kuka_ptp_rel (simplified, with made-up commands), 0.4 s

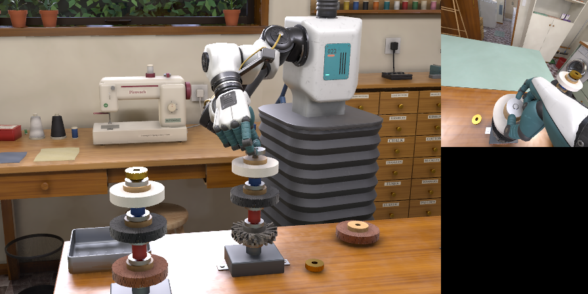R joints 42 43 88 43 -86 36, 582 -470 245, 20 36 -91, 88 -48 0, 21, tips 17 22 107, 17 71 107, 7 45 63, -10 42 56, -22 42 51. Torso joints 358. Base. Camera 1610 -899 551, -92 31 -25, 32 95 0

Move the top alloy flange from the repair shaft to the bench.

PTP_REL {A1 7.28, A2 -4.23, A3 -0.32, A4 -4.38, A5 -6.96, A6 -0.19}
GRIP(5.7)
